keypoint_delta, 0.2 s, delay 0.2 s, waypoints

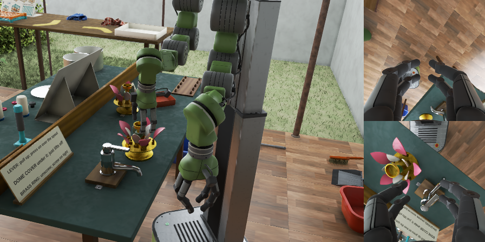R -105 581 1167, -8 98 20, 38 22 -90, 66, tips 18 -42 147, 18 40 147, -18 41 147, -18 -41 147. L 70 588 736, 0 100 0, -96 0 -29, 17, tips 18 16 146, 18 -16 146, -18 -16 147, -18 16 146. Base. Camera 796, 3 43 90, 100 -6 0

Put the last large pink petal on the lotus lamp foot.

R486469474497504509516500465t500489500i500512500m500511500r500489500 L499499501506501501497501498t500499500i500500500m500500500r500500500
